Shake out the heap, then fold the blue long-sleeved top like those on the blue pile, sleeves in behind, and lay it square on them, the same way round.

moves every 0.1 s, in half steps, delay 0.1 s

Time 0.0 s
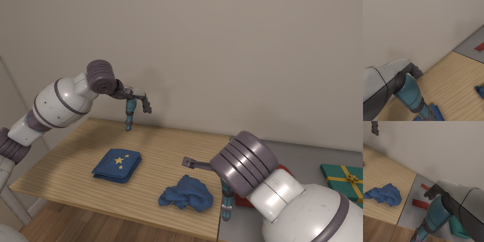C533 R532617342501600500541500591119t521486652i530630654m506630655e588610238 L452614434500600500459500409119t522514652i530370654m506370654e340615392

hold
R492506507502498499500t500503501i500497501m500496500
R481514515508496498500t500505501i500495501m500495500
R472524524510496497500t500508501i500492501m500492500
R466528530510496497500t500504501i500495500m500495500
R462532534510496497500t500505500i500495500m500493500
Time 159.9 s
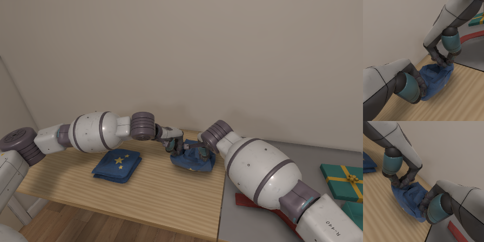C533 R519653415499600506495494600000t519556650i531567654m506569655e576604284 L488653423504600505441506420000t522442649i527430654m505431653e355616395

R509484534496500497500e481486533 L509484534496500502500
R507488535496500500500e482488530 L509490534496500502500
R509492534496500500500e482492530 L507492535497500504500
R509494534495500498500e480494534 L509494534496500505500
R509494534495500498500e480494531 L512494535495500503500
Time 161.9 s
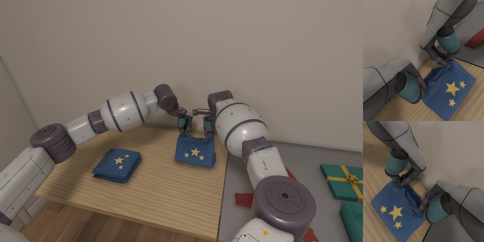C533 R528655450500599486495514599000t519556650i531567654m506569655e550604320 L497656459491599488441485420000t522442649i527430654m505431653e383615396

R508528527 L506528528e529500498
R505526527496500497500 L507528526496500502500
R507526521 L505526522496500502500
R504522520496500500500 L506522519497500504500
R504518516 L504520516
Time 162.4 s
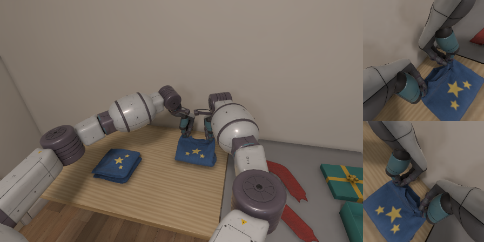C533 R530663457501598481495519598000t519556650i531567654m506569655e540608329 L499662465489598484442481421000t522442649i527430654m505431653e391616395

R501510511497500499500 L504512507
L501504502500500500500
hold
hold
hold
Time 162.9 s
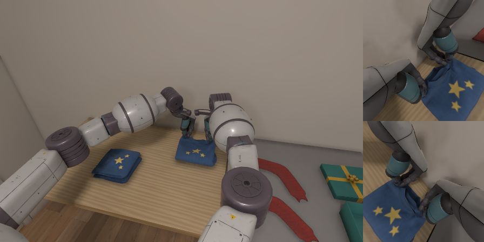C533 R531665459501598479495521598000t519556650i531567654m506569655e535610332 L500665467488598483442479421000t522442649i527430654m505431653e395617394

hold
hold
hold
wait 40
R501504506 L501504506
R504510511 L502508512
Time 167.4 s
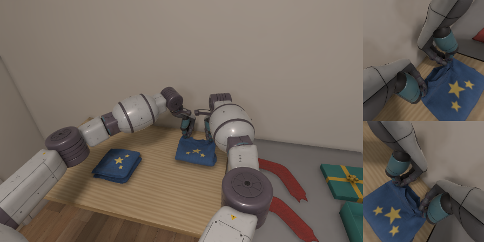C533 R531665459501598479495521598000t519556650i531567654m506569655e535610332 L500665467488598483442479421000t522442649i527430654m505431653e395617394

R504516516 L504514516
R507518517 L505518518
R504518516 L506518515
R506518515 L503518514
R503518514 L503520514
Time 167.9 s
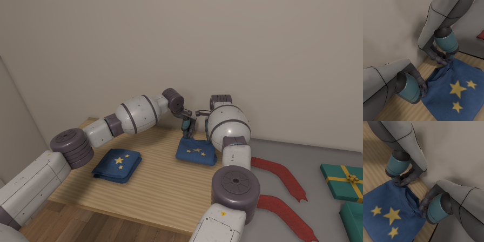C533 R532669463501598479495521598000t519556650i531567654m506569655e529612336 L501669471488598483442479421000t522442649i527430654m505431653e399619393

R504522511 L504522511
R503522510 L503522510
R503518510 L503516510
R500506509t505519492i498484493m501490496 L502508508t503485494i502518493m501508497
R499500507t503503499i499494498m500496498 L504500507t501501501i502507498m501501500
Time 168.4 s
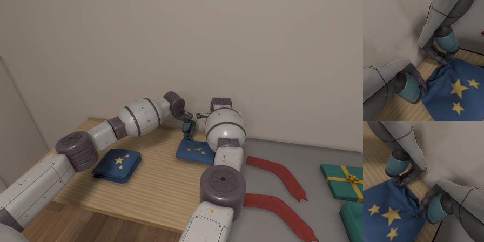C533 R533674466501598479495521598000t519556650i531567654m506569655e522615340 L502674474488598483442479421000t522442649i527430654m505431653e403621392

R501498506t502488503i499506500m500504500 L501498506t500514504i502497501m501495501
R501500506t503489504i499503501m500501500 L505498504t499514504i501498501m501496501
R501500506t503485503i499506500m501505499 L503500505t499517504i500494501m500492501
R501500506t501493501i500503500m500502500 L503500505t500506501i500498500m500498500
R499500507t500494500i500505500m500505500 L501500506t500505500i500496500m500496500
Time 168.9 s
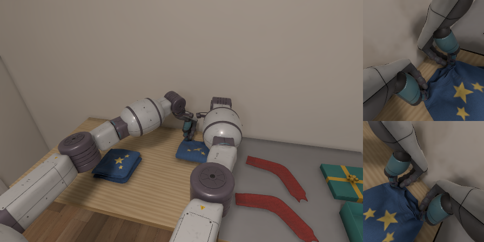C533 R533674468501598479495521598004t521547653i530571655m506571655e516616343 L502674476488598483442479421006t522454653i530429655m506428654e406621391

Rt499500500i500501500m500501500 L502500504t500499500i500499500m500501500
R497498504t500497500i500504500m500504500 L502500504t500503500i500496500m500497500
Rt500499500i500501500m500501500 L501498502t500501500i500498500m500499500
R501490502502502499500t500495500i500505500m500505500 L500490500502504499500t500504500i500495500m500495500
R504482500502504499500t500499500i500501500m500501500 L496482502505508497500t500501500i500499500m500499500
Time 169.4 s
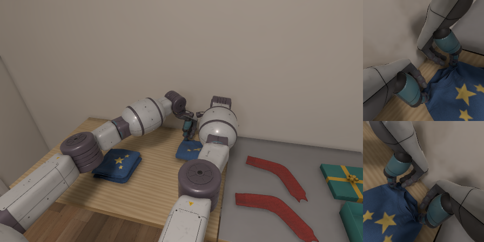C533 R533674469501598479495521598016t521540653i530576654m506576654e508615346 L503674477488598483442479421017t521461653i530423655m506424654e408621391

R505472497503504501500t500496500i500504500m500504500 L496472502504508495500t500504500i500497500m500496500
R502466499503504501500t500499500i500501500m500501500 L492466502504508495500t500501500i500499500m500499500
R505466497504504500500t500495500i500505500m500505500 L492466502504510495500t500504500i500496500m500496500e474484507
R504470498504506500500t500499500i500501500m500501500 L492470502504512495500t500501500i500499500m500499500
R505476497503510501500t500496500i500504500m500504500 L490474503505518493500t500504500i500496500m500496500
